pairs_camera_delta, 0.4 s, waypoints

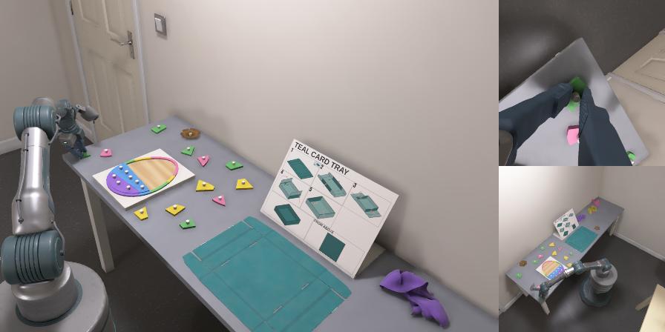R -728 -67 1768, 1 60 80, 17 -79 59, 17. Base. Camera 1768, 5 -82 -57

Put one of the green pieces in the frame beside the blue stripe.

position x=+0 y=+1 z=+1 rotation rx=+0.4 ry=-0.1 rz=+0.2 grip=-10
